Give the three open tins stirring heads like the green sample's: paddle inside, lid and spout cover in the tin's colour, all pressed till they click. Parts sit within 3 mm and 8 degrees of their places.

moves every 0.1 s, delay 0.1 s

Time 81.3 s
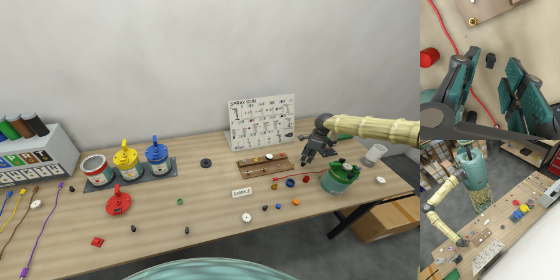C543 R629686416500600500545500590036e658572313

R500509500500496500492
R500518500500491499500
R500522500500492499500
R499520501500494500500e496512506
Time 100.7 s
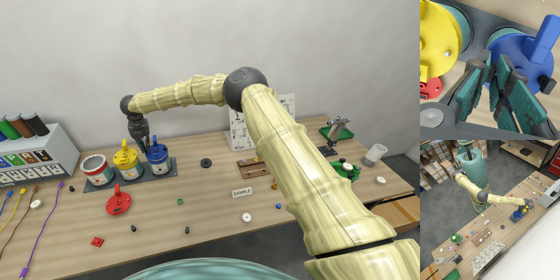C543 R419660408500600500597500524011e521560360

R500506500
R500506500e500506501
R500506500e500506501
R500507499e500506501
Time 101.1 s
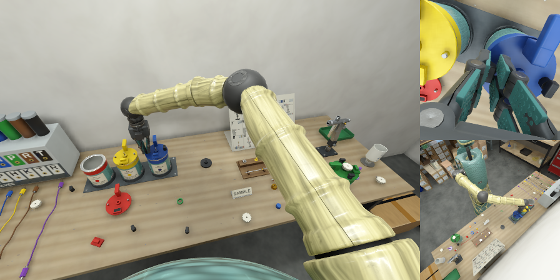C543 R419662408500600500597500524011e521562360

R500510499
R500512499
R500513500
R500516500500500500500
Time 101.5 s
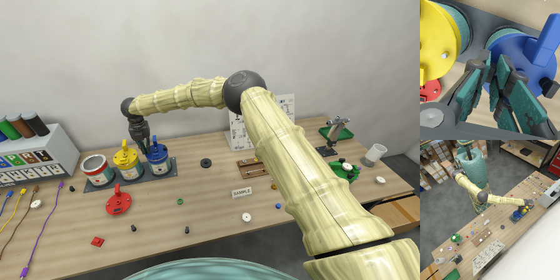C543 R419663408500600500597500524011e521563361

R500518500
R500521500
R500523500
R499502502
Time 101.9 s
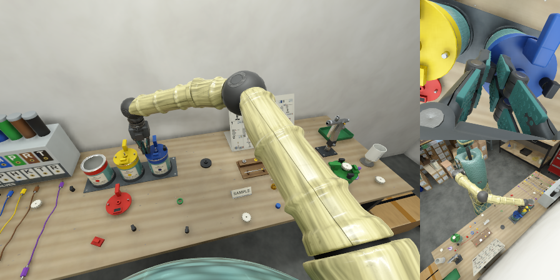C543 R419663409500600500597500524011e520563361

R500502501
hold
hold
hold
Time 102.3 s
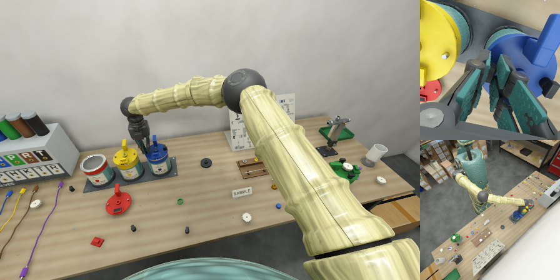C543 R419662408500600500597500524011e521561360

hold
R500501501
hold
R500501500
hold
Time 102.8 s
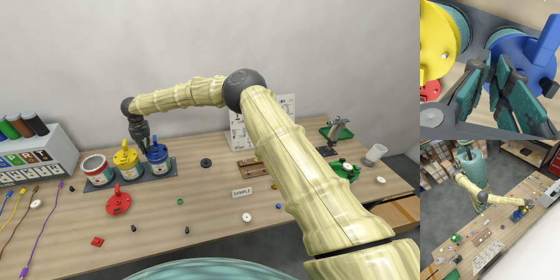C543 R419662408500600500597500524011e521561360

R500500500
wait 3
R500500500500500500510
R500500500500500500505
hold
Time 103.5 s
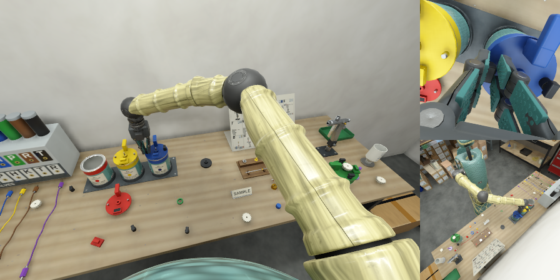C543 R420662408500600500597500524020e521561360

hold
hold
hold
R500490500
R503479500500500500540
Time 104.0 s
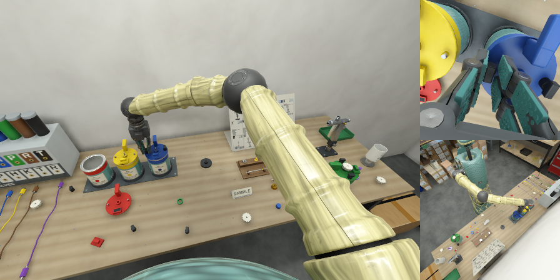C543 R420662408500600500597500524016e521561360

R514472501500501500540
R528473503500501500540e529480503
R544479506500502500530e542482505
R553487507e548483504
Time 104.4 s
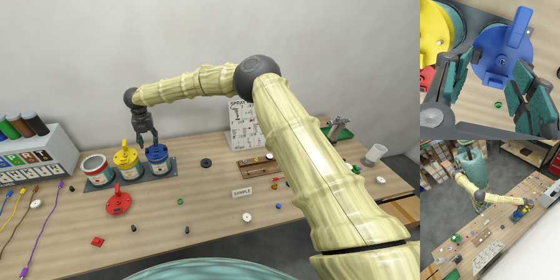C543 R431650409500600501598500522060e533551361

R554493508500502500500e547484502
R550497506499502500500e543490501
R550500506499502499500e543494500
R553502507499502499500e543495499
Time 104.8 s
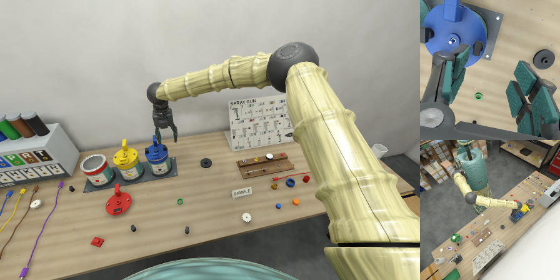C543 R450648412500600500598500520060e548546361

R552504507500502500500e542496498
R547507506500502500500e537498497
R534510505e525502498
R520511503e513505500
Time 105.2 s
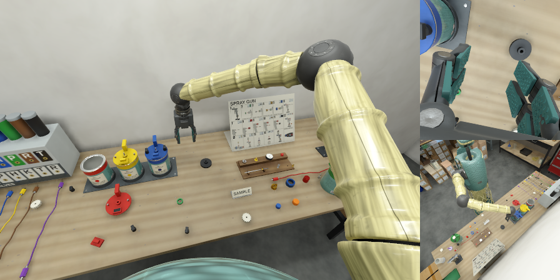C543 R471651415500600500599500517060e566545361

R508508501
hold
hold
hold
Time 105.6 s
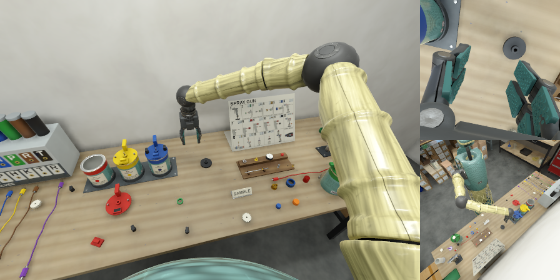C543 R475654415500600500599500517060e570546360

B500500499
B504500491
B510500477
R502500501 B515499461
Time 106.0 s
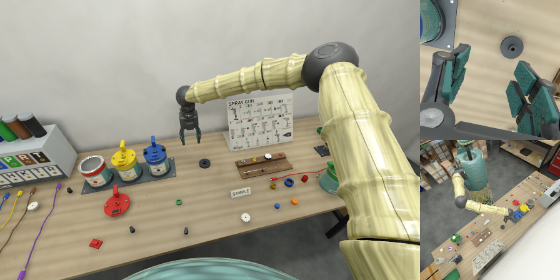C543 R475653416500600500599500517060e569546361

R503501502 B520499447
R503500501 B525499438
B527498433
R500500500 B527498432
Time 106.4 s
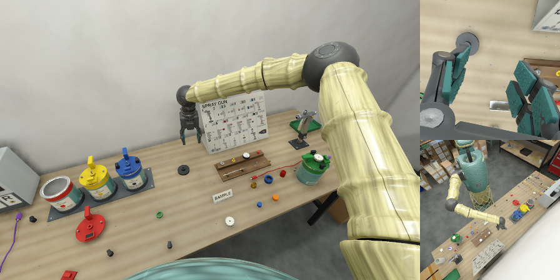C543 R475654416500600500599500517060e570546360

B525499438
B521499448
B516499458
B510499473
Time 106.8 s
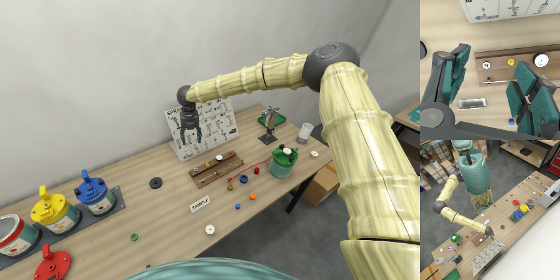C543 R475654415500600500599500517060e567546360

R498499498
R497500498
hold
hold
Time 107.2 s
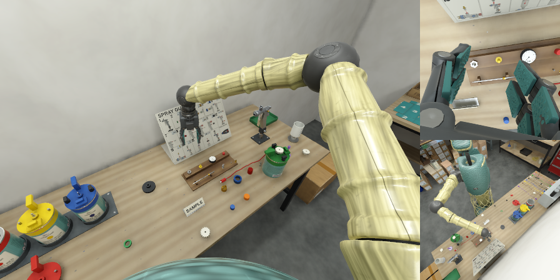C543 R475654415500600500599500517060e570546360

R501500501
hold
hold
R508492501500501500500
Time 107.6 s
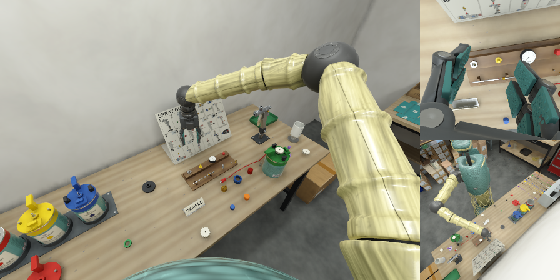C543 R475654415500600500599500517060e569546360

R520486503
R537487505500502500500e530490492
R550492506500504500500e540496491
R557496507500504500500e544497489
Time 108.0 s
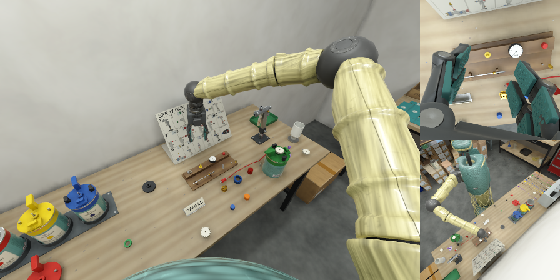C543 R489649417500600500599500513060e582543357

R558499508500504500500e543497487
R560499509500505500500e542498486
R559499508500505500500e541500485
R560499508500505499500e540501484
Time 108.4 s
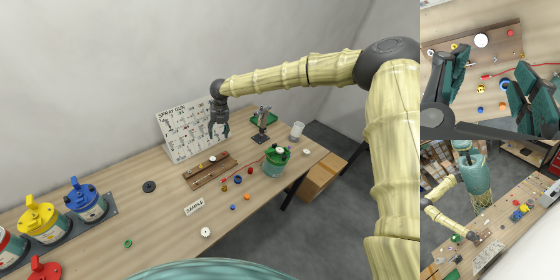C543 R512648421500600501600500507060e596542353

R559501508499505499500e536502484
R559500508499505500500e535501483
R559500508500505500500e534503483
R560499508500505499500e533503482
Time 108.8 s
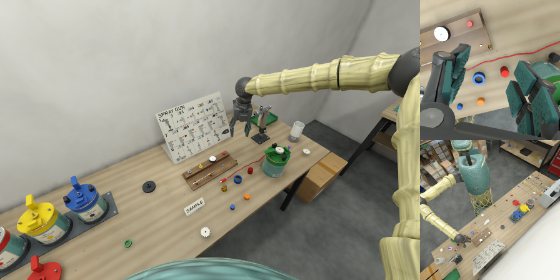C543 R541648425499600500600501499060e616543344

R560500508500505499500e531505482
R559499509500505500500e529505482
R559500508500506500500e527505482
R559500508500506499500e524504483
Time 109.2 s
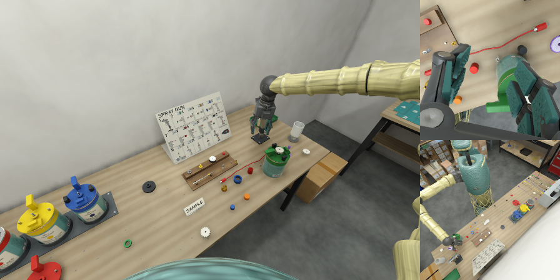C543 R564648428499600500600501492060e626544338

R560500508500506499500e523506484
R559499508500505499500e522507484
R559501508500505499500e519507485
R559503508500505500500e517509487
